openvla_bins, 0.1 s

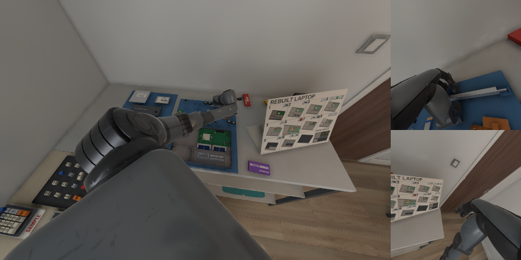R 555 45 252, 0 58 82, 74 -55 39, 96, tips 17 -13 122, 29 106 123, 6 107 125, -18 107 121. L 167 -162 918, 1 53 85, 29 81 -51, 10, tips 17 -28 107, 26 -65 109, 6 -44 75, -13 -40 67. Base. Head 48 55. Camera 662, 0 -58 -82

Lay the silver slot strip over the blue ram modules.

128 128 128 128 128 128 255 128 128 128 128 128 128 128 128 128 128 128 128 128 128 128 128 128 128 26 128 128 128 128 128 128 128 128 128 128 128 128 128 128 128 128 128
